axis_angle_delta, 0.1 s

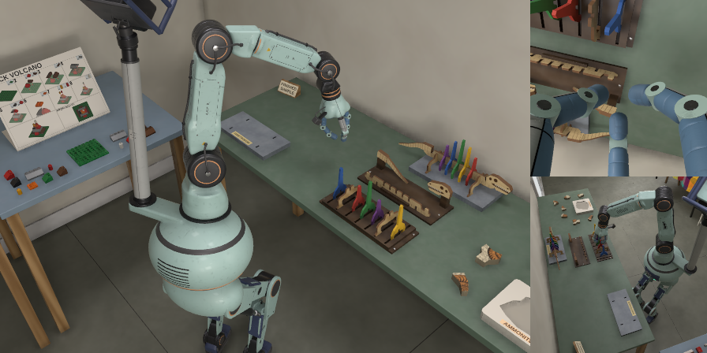R 273 -322 215, 8 -20 -98, 70 71 -9, 22, tips 0 -19 147, 17 9 146, -17 9 146. Base. Camera -1140 -833 1282, 67 38 -64, 45 -89 -5

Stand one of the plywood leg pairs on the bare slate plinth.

position: -0.6 -0.8 -0.7; rotation: 0.21 -0.42 -0.88 9.1; gripper: 2.2; thumb: 0.0 0.0 0.0; index: 0.0 0.0 0.0; middle: 0.0 0.0 0.0
base: 0.0 0.0 0.0
